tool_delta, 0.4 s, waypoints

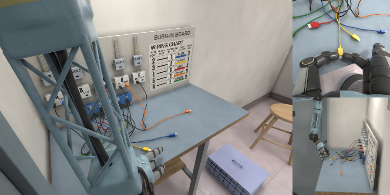R -54 491 332, -3 70 71, 97 -16 20, 7, tips 0 -18 159, 30 103 174, 0 13 161, -30 94 177. Camera 505, -2 51 86, 100 3 0

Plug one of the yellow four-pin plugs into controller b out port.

R500500500500500500504t500498500i500499501m500502499r500498501
